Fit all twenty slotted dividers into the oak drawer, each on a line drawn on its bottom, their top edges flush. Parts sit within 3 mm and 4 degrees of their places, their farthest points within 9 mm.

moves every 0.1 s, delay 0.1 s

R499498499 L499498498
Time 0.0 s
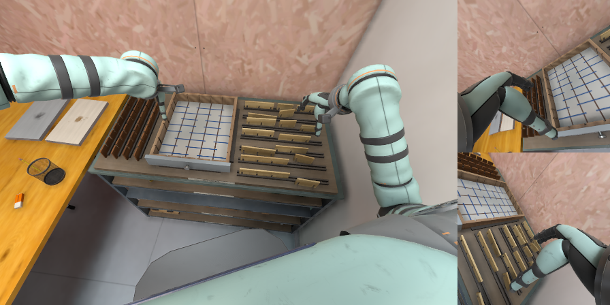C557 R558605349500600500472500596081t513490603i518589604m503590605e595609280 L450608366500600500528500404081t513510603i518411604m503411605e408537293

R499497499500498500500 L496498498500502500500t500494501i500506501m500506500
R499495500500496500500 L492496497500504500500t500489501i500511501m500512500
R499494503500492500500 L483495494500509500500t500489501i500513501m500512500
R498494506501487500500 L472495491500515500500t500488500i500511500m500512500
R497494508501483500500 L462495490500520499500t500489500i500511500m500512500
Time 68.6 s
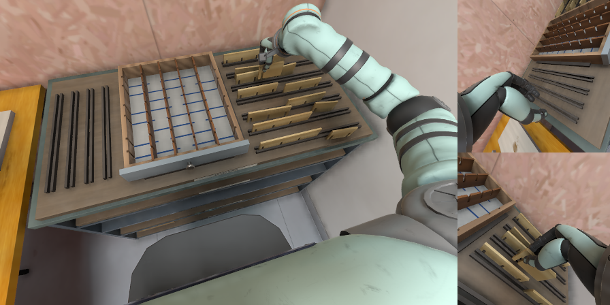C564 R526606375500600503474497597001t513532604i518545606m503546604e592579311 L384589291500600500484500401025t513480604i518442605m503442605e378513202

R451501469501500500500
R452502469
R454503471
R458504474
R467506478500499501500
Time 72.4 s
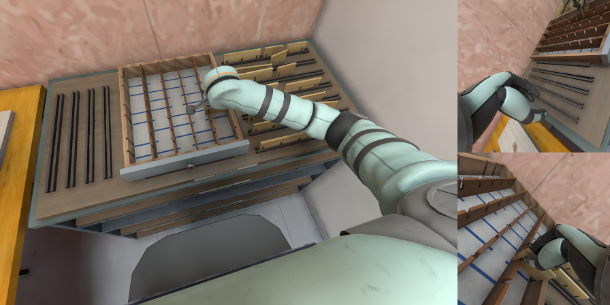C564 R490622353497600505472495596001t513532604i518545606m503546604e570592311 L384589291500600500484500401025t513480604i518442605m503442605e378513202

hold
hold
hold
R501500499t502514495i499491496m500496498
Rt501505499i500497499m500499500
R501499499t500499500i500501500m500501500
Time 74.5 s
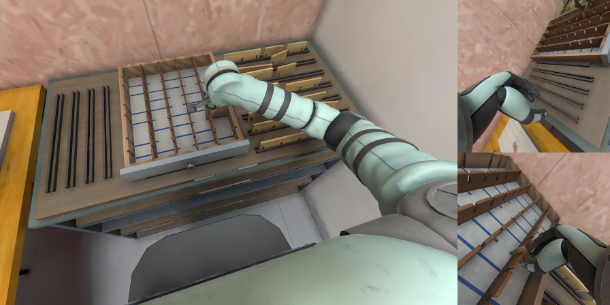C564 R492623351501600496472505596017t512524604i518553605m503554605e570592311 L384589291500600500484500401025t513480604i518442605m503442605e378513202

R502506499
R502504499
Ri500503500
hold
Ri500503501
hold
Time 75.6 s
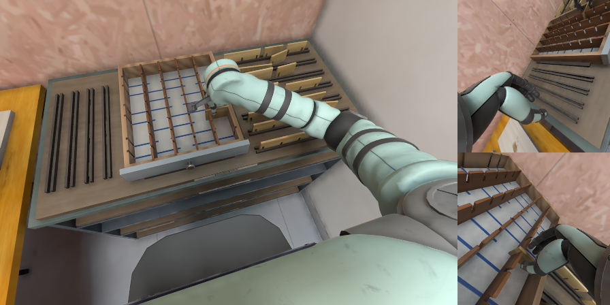C564 R493620351501600495472505596026t512521604i518561606m503558606e570591311 L384589291501600500484500401025t513480604i518442605m503442605e378513202

R533479523501500501500
R544485532502500501500i500497500
R549493537
R549499537502500500500
R547504535
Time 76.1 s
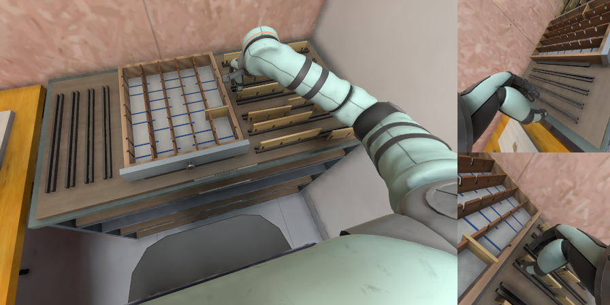C564 R516613369500600498472502596025t512521604i518558606m503558606e586583312 L384589291500600500484500401025t513480604i518442605m503442605e377513202

R542508531502500501500
R532513523
R522518515502500500500
R512515508
R504511502
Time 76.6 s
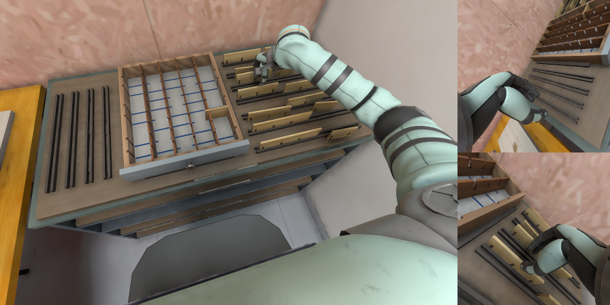C564 R531620381499600500472500596025t512521604i518558606m503558606e592583309 L384589291500600500484500401025t513480604i518442605m503442605e377513202

hold
R500500499
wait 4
R500499499
hold
hold
R500502498t500502500i500496500m500496500
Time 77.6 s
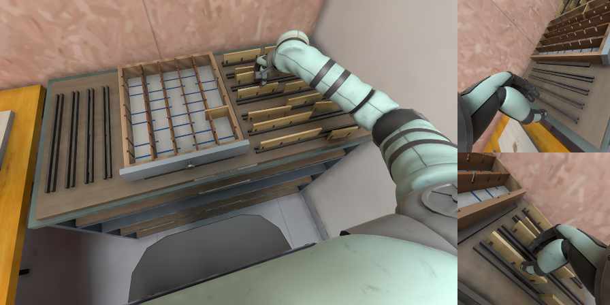C564 R531622381500600500472500596025t512521604i518558606m503558606e592584308 L384589291500600500484500401025t513480604i518442605m503442605e378513202

R500507498t500505500i500494500m500494500
R500511499i500494499
R501512499t500504500i500493499m500494499
R501509499t500504500i500494500m500494500
R501506499t500504500m500495500
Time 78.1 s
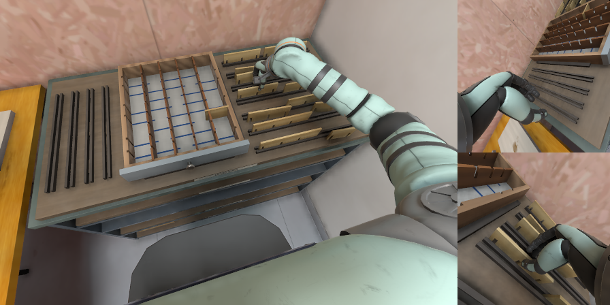C564 R531627381500600500472500596014t512525604i518551605m503552605e592586307 L384589291500600500484500401025t513480604i518442605m503442605e378513202

R501503499t500504500i500495500m500495500
R500501499t500504500i500494500m500494500
Rt500504500m500495500
Rt501504499i500497498m500499499
R501499499t501511496i499493497m500498498
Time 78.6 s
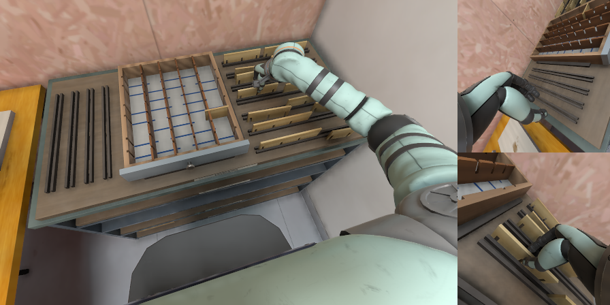C564 R531629381500600500472500596004t512529605i518545606m503545606e591587307 L384589291500600500484500401025t513480604i518442605m503442605e378513202

Rt502518492i499490494m500496496
Rt502518492i499488494
Rt502518493i499487494m501493497
Rt503517493
Ri497490496
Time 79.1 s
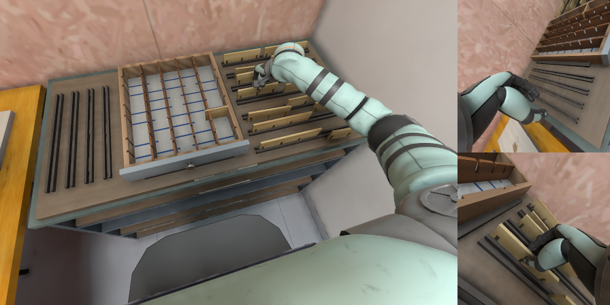C564 R531630381500600500472500596001t513531604i520544605m503545605e591587306 L384589291500600500484500401025t513480604i518442605m503442605e378513202

Rm500494497
Rt501518493
Rt501518493
Rt501518493
hold
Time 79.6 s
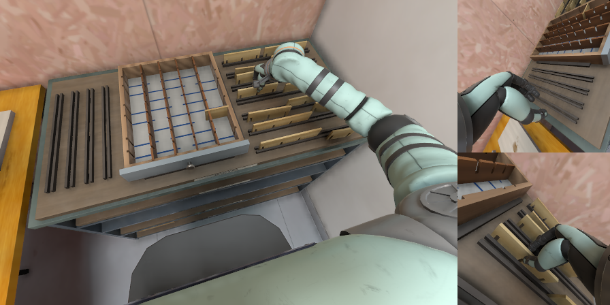C564 R531630381500600500472500596001t513531604i519545605m504545605e591587306 L384589291500600500484500401025t513480604i518442605m503442605e378513202

hold
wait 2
R501494499500499500500
R501488499500497500500
R501478499500496500500
R500470499500497500500
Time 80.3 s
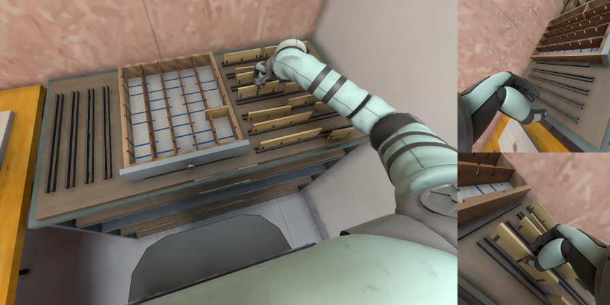C564 R531626381500600500469500595001t513531604i519545606m504545605e592586307 L384589291500600500484500401025t513480604i518442605m503442605e378513202

R499464499
R497461497
R485466491
R471473485
R459483479501500500500
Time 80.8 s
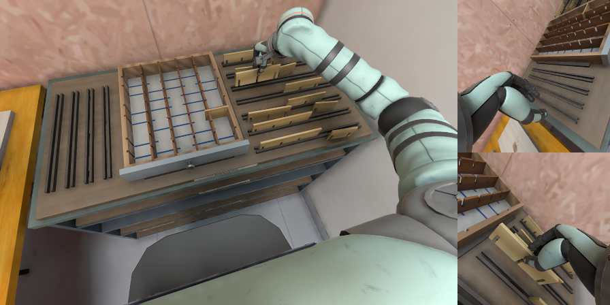C564 R524607377500600500467500594001t513531604i519545606m504545605e591578312 L384589291500600500484500401025t513480604i518442605m503442605e377513202

R451490474
R448494472501499501500
R448497472501499501500
R448500472
R448501472501500501500
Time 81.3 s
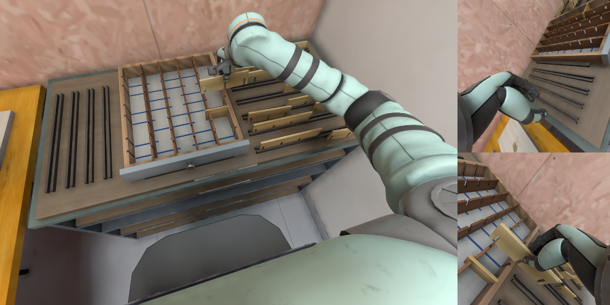C564 R496605363499600502467498594001t513531604i519545606m504545605e573582317 L384589291500600500484500401025t513480604i518442605m503442605e378513202

R448501473
R449502473501500501500e455503502
R452503473e457501499
R456504476
R464506480501499501500
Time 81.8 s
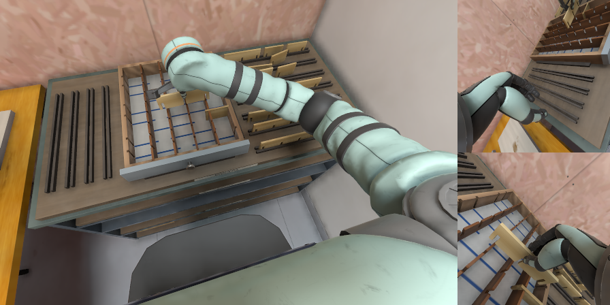C564 R468607349499600504467496594001t513531604i519545606m504545605e549584317 L384589291500600500484500401025t513480604i518442605m503442605e378513202

R474508484
R485508491
R495507496
R500504498
hold
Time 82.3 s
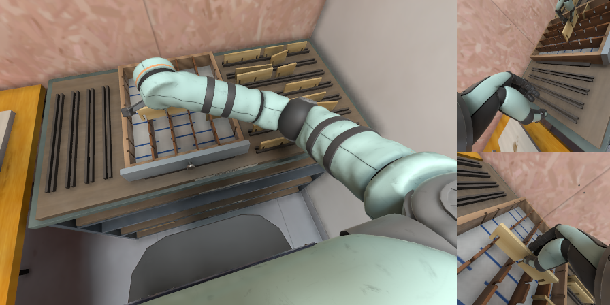C564 R460612344498600505466495594001t513531604i519545606m504545605e542585315 L384589291500600500484500401025t513480604i518442605m503442605e378513202

hold
R501498500
R501499500500501500500
R501502499501502500500
R501506499501503500500
R502505499500503500500
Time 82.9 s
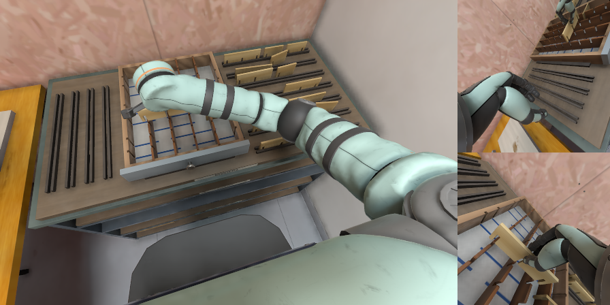C564 R460614344498600506469494595001t513531604i519545606m504545605e541586314 L384589291501600500484500401025t513480604i518442605m503442605e378513202

R502503499500502500500
R501502500
R501503500
R501502499
R501501499
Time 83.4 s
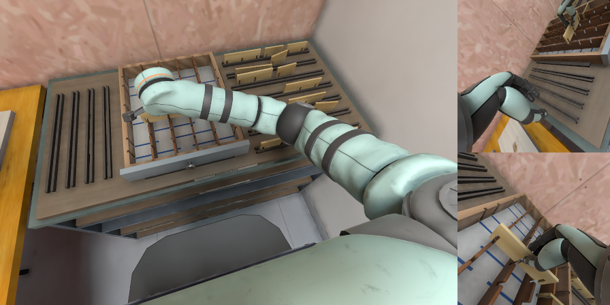C564 R460616345499600506471494595001t513531604i519545606m504545605e541587313 L384589291501600500484500401025t513480604i518442605m503442605e378513202

R501500499
hold
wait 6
R502500499
R502503499
R501507499
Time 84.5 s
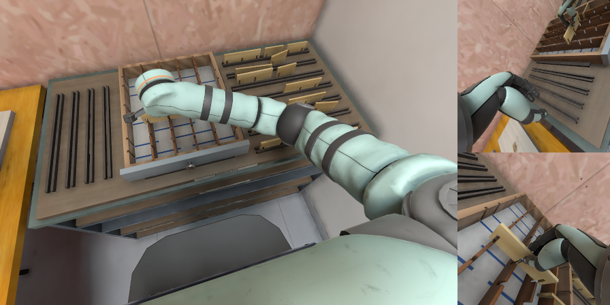C564 R460617344498600506470494595001t513531604i519545606m504545605e542588313 L384589291501600500484500401025t513480604i518442605m503442605e378513202

R501509499500500499500
R501508499500499500500
R501507499500498500500
R502505499500498500500
R502503499
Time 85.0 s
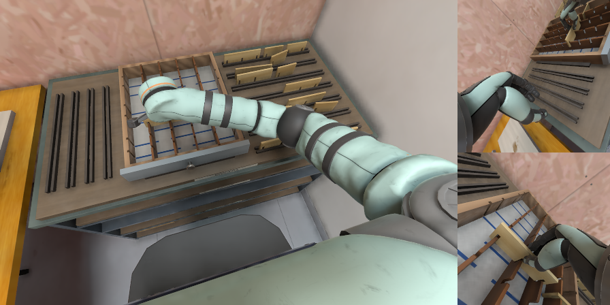C564 R460622344499600506469494595001t513532604i519545606m504545605e542589313 L384589291501600500484500401025t513480604i518442605m503442605e378513202

R502501500500502500500
R502500500500505500500e496499500
R501499499500503500500
R500499499500499500500
hold
